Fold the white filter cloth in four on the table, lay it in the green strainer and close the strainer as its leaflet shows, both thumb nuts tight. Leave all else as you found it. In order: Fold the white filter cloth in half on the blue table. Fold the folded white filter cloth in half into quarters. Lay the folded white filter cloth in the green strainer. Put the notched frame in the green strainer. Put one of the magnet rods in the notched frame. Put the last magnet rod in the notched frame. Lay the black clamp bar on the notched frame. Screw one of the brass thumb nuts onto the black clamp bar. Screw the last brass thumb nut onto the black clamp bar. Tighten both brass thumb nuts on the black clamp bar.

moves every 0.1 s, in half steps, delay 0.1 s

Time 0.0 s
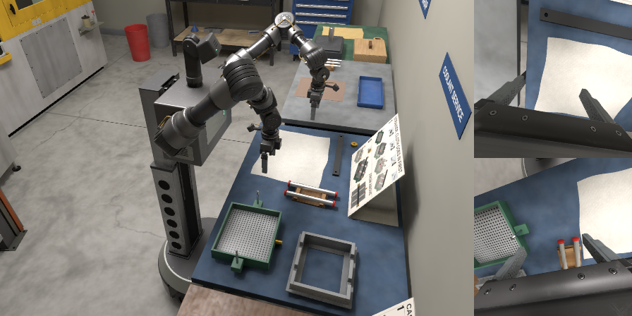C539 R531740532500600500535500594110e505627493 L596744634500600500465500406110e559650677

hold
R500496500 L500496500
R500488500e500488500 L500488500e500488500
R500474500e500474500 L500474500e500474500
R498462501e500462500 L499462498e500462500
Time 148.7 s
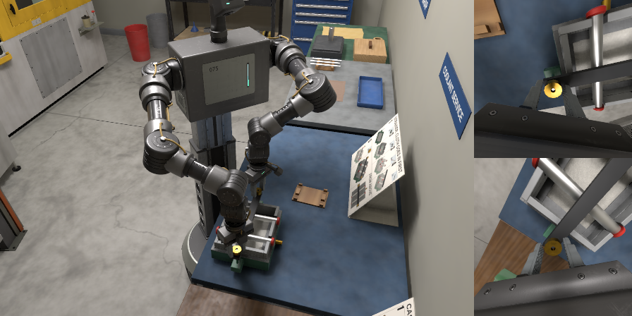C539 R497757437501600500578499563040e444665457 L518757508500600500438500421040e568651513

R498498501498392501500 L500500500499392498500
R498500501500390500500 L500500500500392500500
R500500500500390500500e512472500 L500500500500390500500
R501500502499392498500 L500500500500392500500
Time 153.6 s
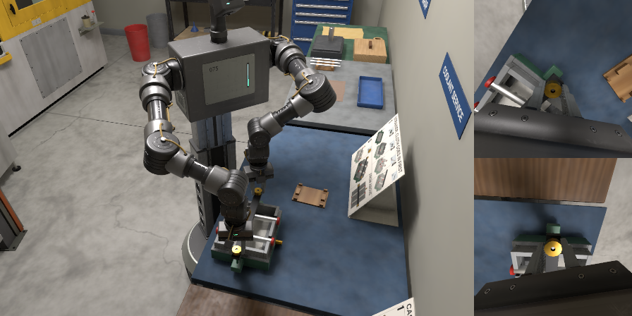C539 R497757437500600500401500511031e444666457 L518757508500600500599500512030e567651513

R501500502502612499500e502500499 L500500500500612500500
R501500502502614499500e497498499 L500500500500614500500e500502500
R501500502502612499500e497496499 L500500500500614500500e502504499
R501500502502612499500e502502499 L500500500500612500500
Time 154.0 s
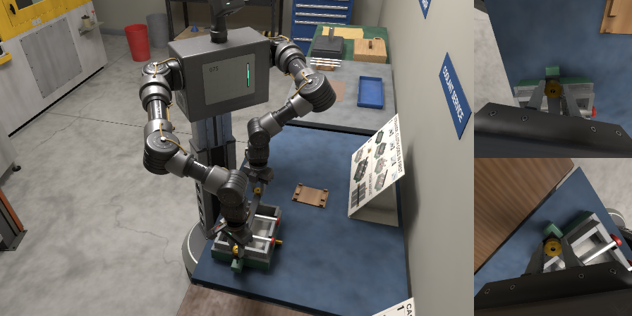C539 R497757437500600500439500579031e444665457 L518757508500600500578500437030e567650513

R501500502500612500500e500502500 L500500500500612500500e499500498
R501500502502614499500e502502499 L500500500500614500500e500502500
R501500502502612499500e502504499 L500500500501612502500e503504501
R501500502502612499500e502500499 L500500500500612500500e500504500
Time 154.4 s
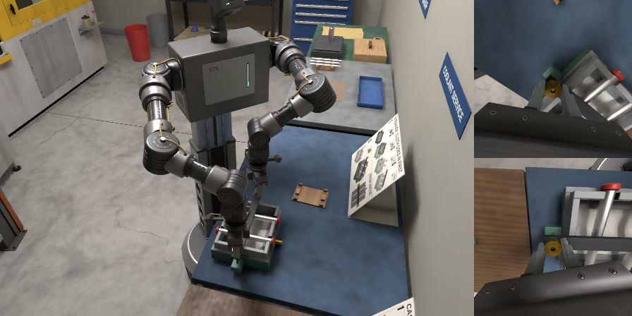C539 R497757437500600500514500599031e444665457 L519757507500600500509500400030e567651513

R501500502502612499500 L500500500500612500500
R500500500502612499500e502500499 L500500500502612499500e500502500
R500500500502612499500 L498500501502612499500
R500500500502612499500e500510500 L500500500503612501500
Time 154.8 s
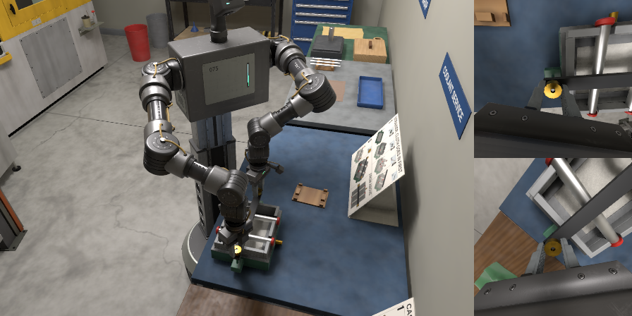C539 R497757437500600500580500560031e444666457 L519757507500600500436500423030e567651513

R500498500502590499510 L501500502502590499510
R500498500502548499500 L501500502500548500500
hold
hold
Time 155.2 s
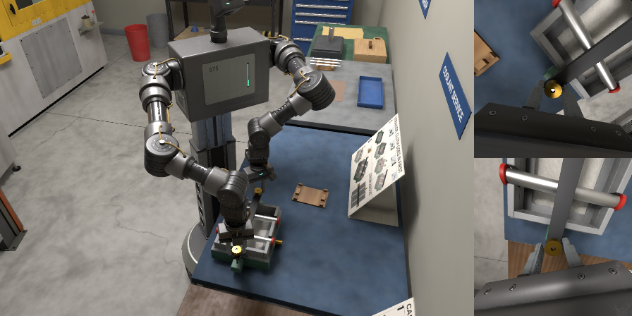C539 R497757437500600500599500514041e444668457 L518757507500600500407500464040e565648513

R501500502
hold
hold
hold
R500500500499456498500 L500500500500456500500
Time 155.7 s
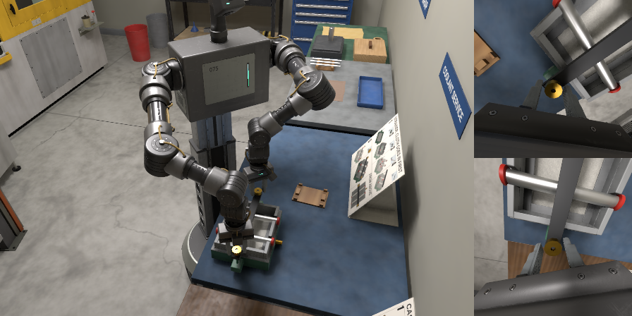C539 R497757437500600501599499514041e444668457 L519757507500600500407500464040e566648513

R500500500497412499500 L500498500500412500500
R500498500498390501500e510474497 L500500500500388500500
R503500501498388501500 L500500500500388500500
R501500502500388500500 L501500502500388500500
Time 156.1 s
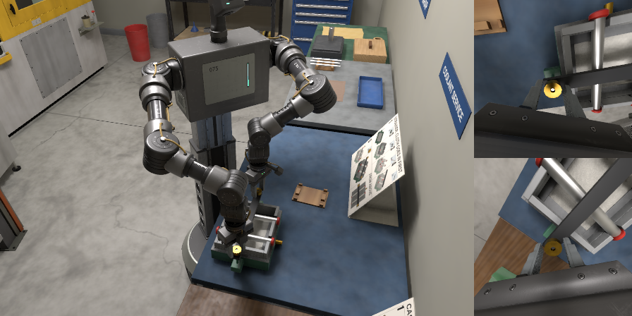C539 R497757437500600500575500566041e444665457 L518757507500600500442500418040e568651513

R499500503500388500500 L500500500499388498500
R500498500500388500500e507472500 L498500501499390498500
R500500500500388500500 L498500501500390500500
R500498500500388500500 L500500500500388500500
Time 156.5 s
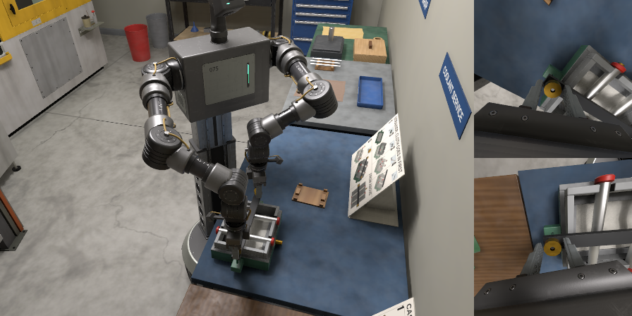C539 R497757437501600500505500600041e446661457 L518757507500600500518500402040e570657514

R500500500500390500500e513472502 L502500499500388500500
R500498500497388499500 L500500500499388498500
R500500500497388499500 L499500503499388498500e500502500
R498500501500390500500 L498500501500390500500
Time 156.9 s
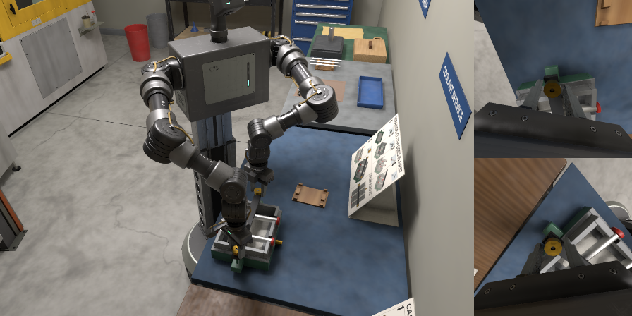C539 R497757437501600500433500574041e448655457 L519757507500600501582500443040e572662515

R498500501500388500500e508486502 L500500500500388500500e503502501
R500498500499388498500e500498500 L500500500500388500500e499498498
R502500499499390498500 L501500502499388498500e496492498
R500500500500390500500e502502499 L498500501499388498500
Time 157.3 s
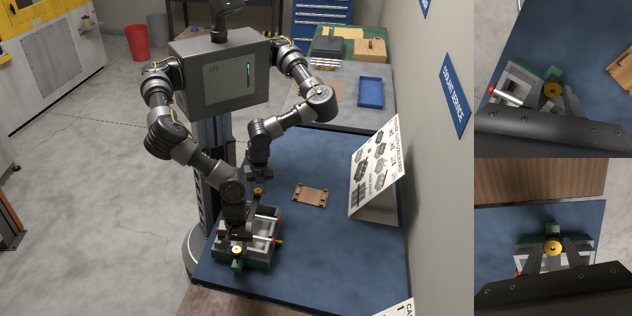C539 R497757437501600500400501504041e450652457 L519757507500600501598500518040e572662515

R500500500498388501500e497508499 L498500501500388500500e497494499
R500498500497388499500 L500498500500388500500
R500498500499388498500e500496500 L502498499499388498500e503502501
R499500503500388500500e497504502 L501500502500388500500e500502500
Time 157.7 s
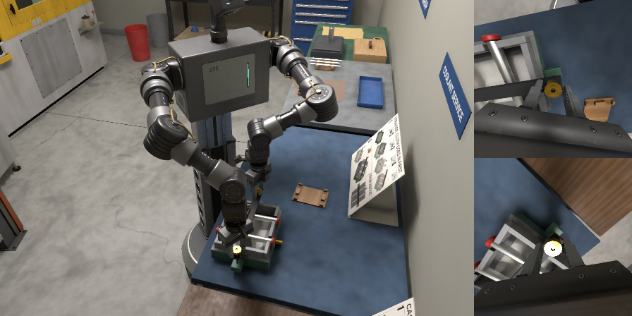C539 R497757437501600500426500432041e450652457 L518757507500600501556499583040e572661515

R500500500500388500500 L500500500500388500500
R500500500500388500500e504498500 L500500500500388500500e500500500
R500500500500388500500e497504499 L500500500500388500500e497494499
R500500500499386498500 L500500500499388498500
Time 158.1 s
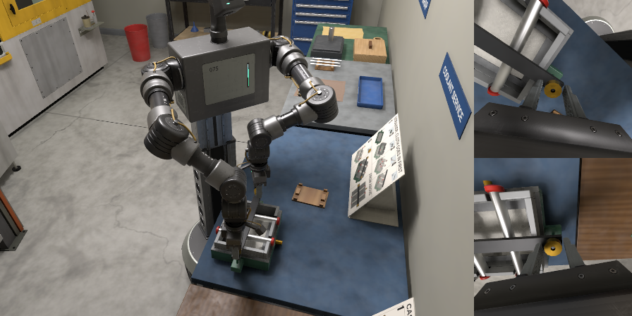C539 R497757437500600501497501400041e450652457 L519757507500600500480500598040e573662515

R500500500497388499500e500498500 L498500501500388500500e497500499
R500498500498388501500e500500500 L498500501500388500500e497494499
R501500502500396500500 L503500501500396500500
R500500500500432500500 L500500500500432500500
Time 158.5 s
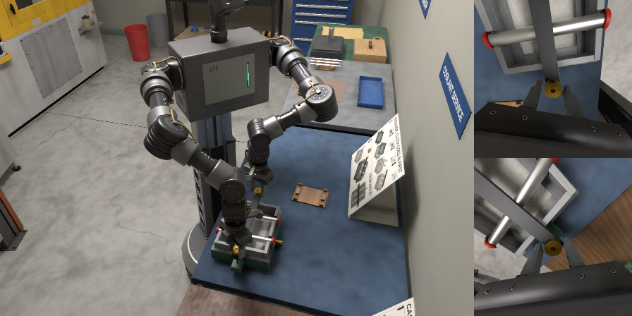C539 R497757437500600500569500427041e450652457 L518757507500600500417500555040e572661515

hold
R501498502500496500500
R499500503500500500460 L500500500500500500460
hold
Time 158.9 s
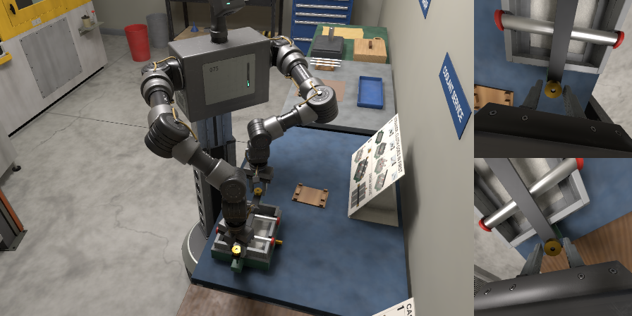C539 R497757437501600500582500443041e451651457 L518757507500600501407500537040e573663515

hold
R500500500
hold
hold
R500500500500508500500 L501500502500508500500
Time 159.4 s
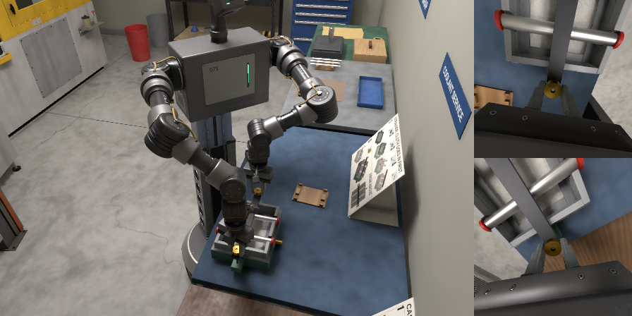C539 R497757437501600500582500443030e451651457 L518757507500600501407500537030e573663515

R500500500500544500500 L501500502500544500500e496488498
R500500500502584499500 L501500502500584500500
R500500500502606499500 L501500502500606500500
R500500500502612499500 L501500502500614500500e487470494
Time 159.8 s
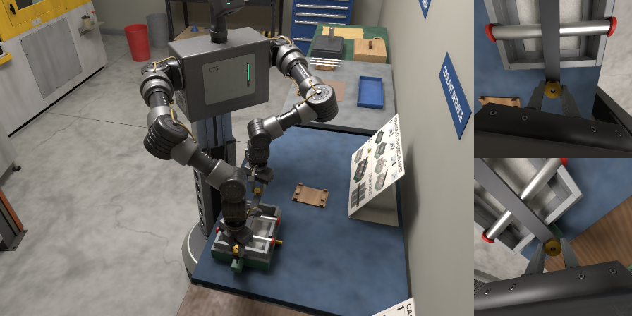C539 R497757437501600500563500422030e449652457 L518757507500600500421500561030e572661515

R500500500501612502500 L501500502500614500500
R500500500503612501500 L501500502500612500500
R500500500502612499500 L501500502500612500500
R500500500502614499500 L501500502500614500500e482474494
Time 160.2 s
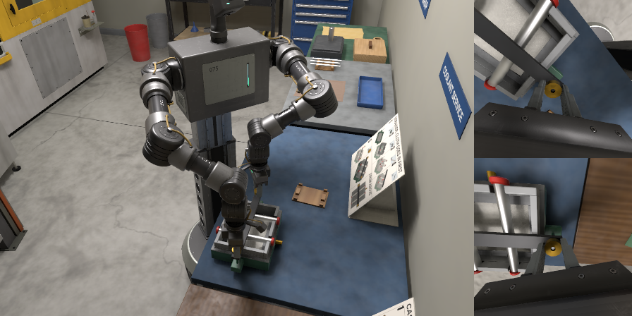C539 R497757437500600500489500401030e447658457 L518757507500600500488500599030e570656514

R498500501502612499500 L501500502500612500500
R498500501502610499500 L500500500500610500500
R499500503502612499500 L502500499500612500500e497496499
R501500502502612499500 L502500499500612500500
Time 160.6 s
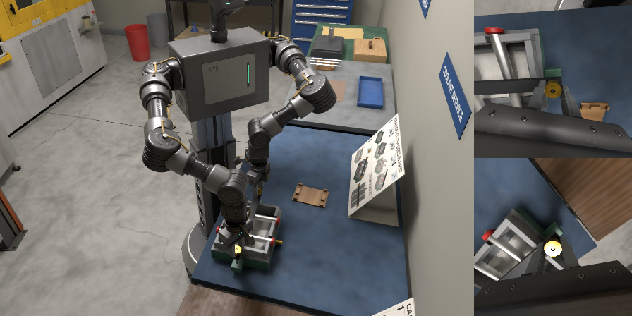C539 R497757437501600500421500439030e445663457 L518757508500600500563500578030e567651513

R501500502502612499500e500512500 L502500499500612500500e500502500
R501500502502612499500e503496498 L500500500500610500500e500502500
R501500502502610499500 L500500500500610500500e502504499
R501500502502610499500e497500499 L500500500500612500500e503504501
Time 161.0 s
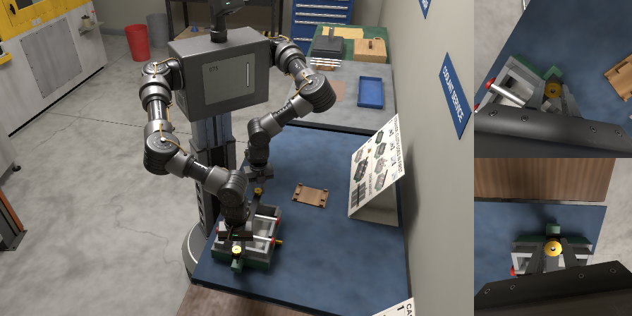C539 R497757437500600500401500514030e445666457 L518757508500600500600500510030e567651513

R501500502502612499500 L500500500500612500500
R501500502502612499500e500498500 L500500500500612500500e500500500
R501500502502612499500e502498499 L500500500500612500500e500500500
R501500502500612500500e500494500 L500500500500612500500e502500499
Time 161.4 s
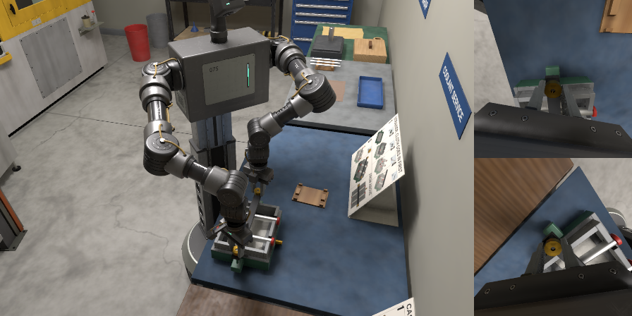C539 R497757437501600500439500580030e444666457 L518757508500600500577500436030e567651513

R501500502503612501500 L500500500500612500500e502504499
R501500502503612501500e503500501 L500500500501612502500
R501500502502610499500e503494498 L500500500501610502500e502500499
R501500502502610499500 L500500500500612500500e500502500
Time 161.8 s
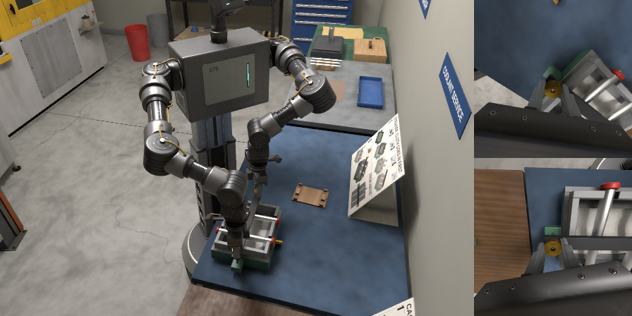C539 R497757437500600500515500599030e444666457 L518757507500600500509500400030e567651513

R500500500502612499500e502504499 L500500500500612500500
R500500500502614499500e502504499 L500500500502612499500
R502500499502612499500 L500500500502612499500
R502500499502606499510 L500500500502606499510
